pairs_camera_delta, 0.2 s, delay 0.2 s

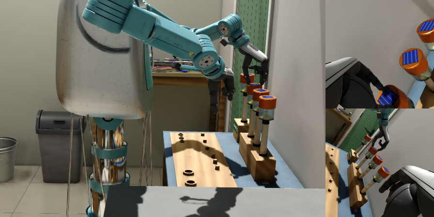R 172 -17 1411, 12 88 45, 58 -43 69, 46, tips 15 5 124, 15 88 126, 6 43 74. L 337 -100 1795, 0 97 25, -93 -9 35, 20, tips 15 -22 124, 15 -70 125, 6 -44 69. Base. Camera 1404, 3 -97 -26

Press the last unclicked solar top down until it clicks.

R: position x=+1 y=+0 z=+0 rotation rx=+0.0 ry=+0.0 rz=+0.1 grip=-1 thumb thumb_x=+0 thumb_y=+1 thumb_z=+0 index index_x=+0 index_y=-1 index_z=+0 middle middle_x=+0 middle_y=+0 middle_z=+0 | L: position x=-4 y=-17 z=+0 rotation rx=+0.2 ry=-0.1 rz=+0.1 grip=+1 thumb thumb_x=+0 thumb_y=+0 thumb_z=+1 index index_x=+0 index_y=-2 index_z=+0 middle middle_x=+0 middle_y=+0 middle_z=+5 | base forward=+0 left=+0 turn_left=+0.0
